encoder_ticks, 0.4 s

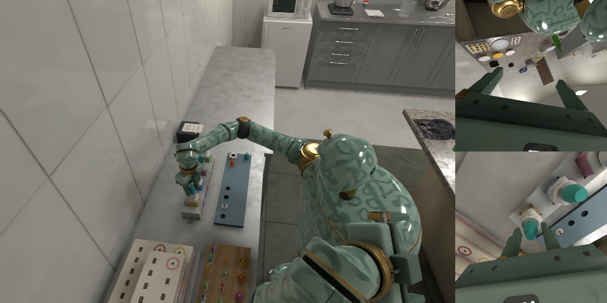R joints 101 47 -82 89 -132 121 45, 556 -280 970, 0 0 -100, -70 -71 0, 41. L joints 118 4 9 83 -132 -144 32, 182 265 1436, -84 -25 -48, -5 -84 54, 110. Torso joints 258. Base. Camera 483 421 1846, -8 -72 -69, -99 11 0
3199,2581,1112,3058,552,3422,2562,41,3387,2099,2145,2995,550,406,2409,110,258,0,0,2048

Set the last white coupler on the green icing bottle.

3248,2575,1101,3048,559,3465,2536,41,3386,2099,2145,2995,550,406,2409,110,258,0,0,2048
